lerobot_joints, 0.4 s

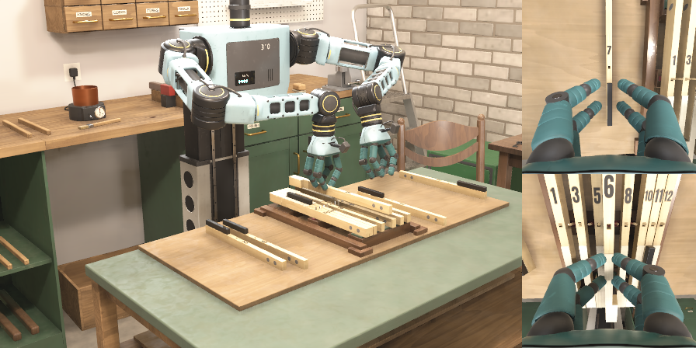R joints 71 19 -85 95 -110 91 -16, 437 -19 105, 2 -3 -100, 1 -100 3, 5, tips 18 -11 130, 19 11 131, -19 10 130, -19 -11 130. L joints 74 55 -93 118 -123 70 -20, 471 173 106, 33 -6 -94, 0 -100 6, 22, tips 19 19 131, 19 -19 131, -19 -19 132, -19 19 131. Torso joints 766. Base. Camera 1696 -1213 652, -76 59 -29, 62 78 -2
{"right_j1.pos": 70.6, "right_j2.pos": 19.4, "right_j3.pos": -85.3, "right_j4.pos": 95.0, "right_j5.pos": -110.2, "right_j6.pos": 90.8, "right_j7.pos": -15.7, "right_grip.pos": 5, "right_thumb_x.pos": 18.4, "right_thumb_y.pos": -10.7, "right_thumb_z.pos": 129.8, "right_index_x.pos": 18.6, "right_index_y.pos": 10.8, "right_index_z.pos": 130.7, "right_middle_x.pos": -18.6, "right_middle_y.pos": 10.4, "right_middle_z.pos": 130.5, "right_ring_x.pos": -18.6, "right_ring_y.pos": -11.1, "right_ring_z.pos": 130.2, "left_j1.pos": 74.1, "left_j2.pos": 54.9, "left_j3.pos": -93.0, "left_j4.pos": 118.3, "left_j5.pos": -123.1, "left_j6.pos": 69.6, "left_j7.pos": -20.1, "left_grip.pos": 20, "left_thumb_x.pos": 18.5, "left_thumb_y.pos": 19.1, "left_thumb_z.pos": 130.8, "left_index_x.pos": 18.6, "left_index_y.pos": -19.1, "left_index_z.pos": 131.0, "left_middle_x.pos": -18.6, "left_middle_y.pos": -18.5, "left_middle_z.pos": 131.5, "left_ring_x.pos": -18.6, "left_ring_y.pos": 19.3, "left_ring_z.pos": 131.3, "t1.pos": 765.7, "forward.pos": 0.0, "left.pos": 0.0, "turn_left.pos": 0.0}

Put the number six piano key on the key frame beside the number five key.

{"right_j1.pos": 69.8, "right_j2.pos": 20.3, "right_j3.pos": -87.0, "right_j4.pos": 97.6, "right_j5.pos": -114.3, "right_j6.pos": 88.6, "right_j7.pos": -13.7, "right_grip.pos": 0, "right_thumb_x.pos": 19.4, "right_thumb_y.pos": 11.3, "right_thumb_z.pos": 116.8, "right_index_x.pos": 17.6, "right_index_y.pos": -25.2, "right_index_z.pos": 103.7, "right_middle_x.pos": -19.6, "right_middle_y.pos": -24.6, "right_middle_z.pos": 104.5, "right_ring_x.pos": -19.6, "right_ring_y.pos": 23.9, "right_ring_z.pos": 106.2, "left_j1.pos": 74.1, "left_j2.pos": 54.9, "left_j3.pos": -93.0, "left_j4.pos": 118.3, "left_j5.pos": -123.1, "left_j6.pos": 69.6, "left_j7.pos": -20.1, "left_grip.pos": 20, "left_thumb_x.pos": 18.5, "left_thumb_y.pos": 19.5, "left_thumb_z.pos": 131.6, "left_index_x.pos": 18.6, "left_index_y.pos": -19.2, "left_index_z.pos": 130.9, "left_middle_x.pos": -18.6, "left_middle_y.pos": -18.6, "left_middle_z.pos": 131.4, "left_ring_x.pos": -18.6, "left_ring_y.pos": 19.4, "left_ring_z.pos": 131.3, "t1.pos": 765.7, "forward.pos": 0.0, "left.pos": 0.2, "turn_left.pos": 0.0}
